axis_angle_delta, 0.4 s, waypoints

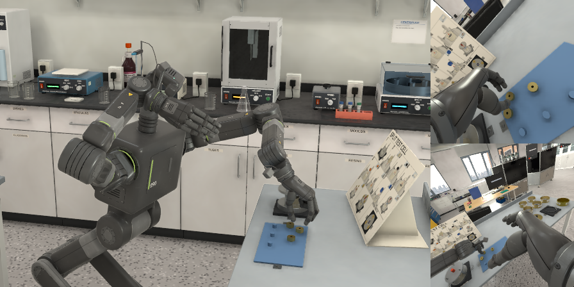R 369 -141 372, 52 63 -58, 82 -56 12, 96, tips 15 -12 123, 21 106 124, 4 106 125, -13 107 122, -28 104 102. L 599 53 52, 0 0 -100, -99 -13 0, 27, tips 15 -26 124, 24 -68 125, 6 -68 125, -10 -40 66, -21 -39 60. Base. Camera 1179 -1576 819, -46 84 -29, 88 48 1

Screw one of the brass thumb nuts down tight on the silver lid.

right position: 0.0 0.0 0.0
left position: 0.0 0.0 -2.7; gripper: 2.6; thumb: 0.0 -0.2 0.0; index: 0.0 0.1 0.0; middle: 0.0 0.1 0.0; ring: 0.0 0.0 0.0; little: 0.1 0.0 0.0
